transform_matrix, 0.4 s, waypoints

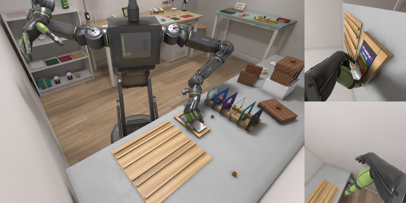R 351 -366 409, 61 47 -64, 56 -83 -7, 96, tips 15 -12 123, 21 106 124, 4 106 125, -13 107 122, -28 104 102. L 481 255 25, 64 35 -69, -47 88 1, 39, tips 15 -10 124, 15 -84 126, 6 -43 71, -10 -40 63, -21 -40 57. Base. Camera 1058 -84 683, -76 14 -63, 18 98 1
right matrix: 0.559 0.560 0.611 0.351 0.314 -0.825 0.469 -0.366 0.768 -0.070 -0.637 0.409; gripper: 0.096; thumb: 0.015 -0.012 0.123; index: 0.021 0.106 0.124; middle: 0.004 0.106 0.125; ring: -0.013 0.107 0.122; little: -0.028 0.104 0.102
left matrix: -0.609 -0.470 0.639 0.481 -0.319 0.883 0.345 0.255 -0.727 0.006 -0.687 0.025; gripper: 0.039; thumb: 0.015 -0.010 0.124; index: 0.015 -0.084 0.126; middle: 0.006 -0.043 0.071; ring: -0.010 -0.040 0.063; little: -0.021 -0.040 0.057
base: 0.000 0.000 0.000

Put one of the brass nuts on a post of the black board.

right matrix: 0.558 0.560 0.612 0.351 0.314 -0.825 0.469 -0.366 0.768 -0.070 -0.637 0.409
left matrix: -0.551 -0.493 0.673 0.480 -0.311 0.870 0.382 0.258 -0.774 0.001 -0.633 0.050; gripper: 0.044; thumb: 0.015 -0.006 0.124; index: 0.015 -0.087 0.126; middle: 0.006 -0.043 0.074; ring: -0.010 -0.040 0.065; little: -0.021 -0.040 0.059
